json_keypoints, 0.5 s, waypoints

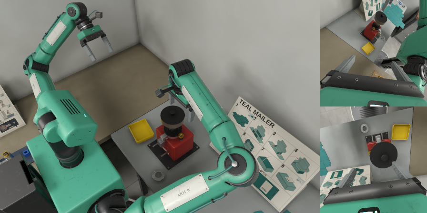R 501 -17 324, 0 0 -100, 0 100 0, 110. L 386 409 410, 7 -65 -76, -88 -40 27, 110. Base. Camera 62 -536 1142, 36 55 -76, 80 -59 -5
{"right": {"points": [501.0, -16.3, 444.0, 500.7, -81.5, 324.1, 500.7, 48.5, 323.9]}, "left": {"points": [377.8, 487.0, 500.6, 329.2, 382.9, 427.0, 443.1, 435.3, 392.4]}, "base": [0.0, 0.0, 0.000]}

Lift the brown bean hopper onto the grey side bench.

{"right": {"points": [501.2, -16.6, 444.1, 500.9, -81.7, 324.2, 500.9, 48.3, 324.0]}, "left": {"points": [421.8, 355.7, 469.9, 359.6, 317.3, 354.7, 481.3, 362.4, 347.3]}, "base": [0.0, -0.2, 0.000]}
